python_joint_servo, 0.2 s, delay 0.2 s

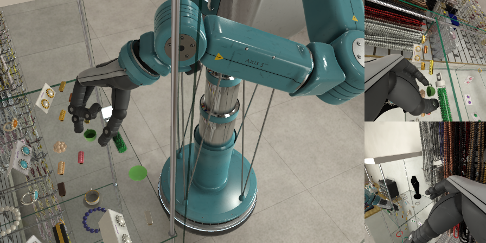R joints 72 30 -24 105 -92 79 -127, 434 -65 288, -21 76 -61, 90 39 18, 96, tips 15 -12 123, 21 106 124, 4 106 125. L joints 37 62 -22 103 70 -63 -45, 521 384 16, 45 29 -85, -54 84 0, 20, tips 15 -22 124, 15 -71 126, 6 -44 74. Torso joints 543. Camera 574 788 465, -32 -59 -74, -90 44 3
right.servo_j([1.249, 0.526, -0.420, 1.831, -1.609, 1.387, -2.214])
right.gripper.move(0.096)
right.move_thumb(0.015, -0.012, 0.123)
right.move_index(0.021, 0.106, 0.124)
right.move_middle(0.004, 0.106, 0.125)
left.servo_j([0.641, 1.084, -0.389, 1.793, 1.221, -1.098, -0.787])
left.gripper.move(0.020)
left.move_thumb(0.015, -0.022, 0.124)
left.move_index(0.015, -0.071, 0.126)
left.move_middle(0.006, -0.044, 0.074)
torso.move(0.543)

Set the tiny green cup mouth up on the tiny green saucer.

left.gripper.move(0.009)
left.move_thumb(0.015, -0.029, 0.124)
left.move_index(0.015, -0.062, 0.126)
left.move_middle(0.006, -0.043, 0.074)
